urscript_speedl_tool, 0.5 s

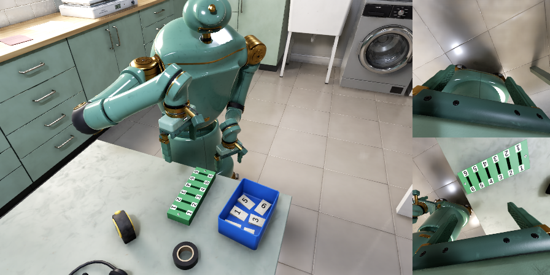R -86 500 611, 0 100 0, -54 0 -84, 110. L 86 856 908, 0 100 1, -88 0 -47, 110. Camera 1349, -1 61 79, 100 2 0

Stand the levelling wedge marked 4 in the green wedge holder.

speedl(in_tool([0.001, 0.000, 0.002, 0.00, 0.00, 0.00]), a=5) # right
rq_move(0) # right
speedl(in_tool([0.001, 0.000, 0.025, 0.00, 0.01, 0.00]), a=5) # left
rq_move(0) # left
